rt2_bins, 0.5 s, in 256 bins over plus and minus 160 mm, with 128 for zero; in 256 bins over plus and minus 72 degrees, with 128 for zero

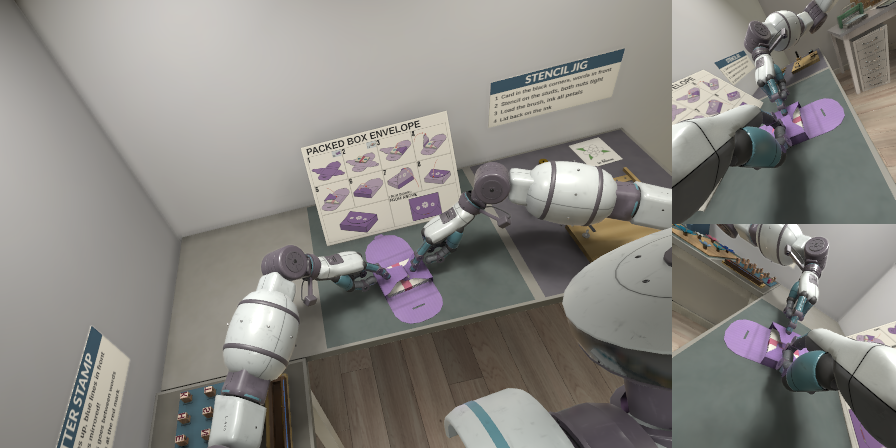R 700 25 25, -1 11 -99, 15 98 10, 0, tips 45 96 117, 40 136 150, 7 50 80. L 689 257 29, 1 -18 -98, -26 95 -17, 0, tips 44 -96 117, 40 -135 150, 8 -50 81. Base. Camera -7 311 991, 70 -4 -71, -26 -95 -20

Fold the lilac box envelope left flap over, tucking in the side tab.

0 128 128 128 128 128 128 255 128 128 128 128 128 128 128 128 128 127 130 126 128 128 128 255 128 128 128 128 127 127 128 128 128 128 128 128
